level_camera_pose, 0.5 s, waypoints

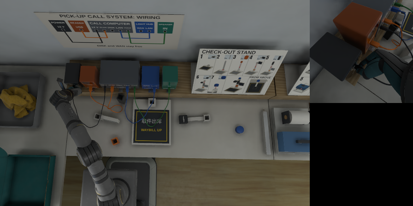R -458 1175 354, -53 70 48, 82 56 10, 0, tips 11 36 102, 13 52 107, 6 38 53. Base. Camera 1314, 0 98 22, 100 0 0
R386794338447570548582556510000t500500500i500500500m500500500 B500500500

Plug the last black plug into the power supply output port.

R387794338447569548582556510000t509532480i511456469m500500501
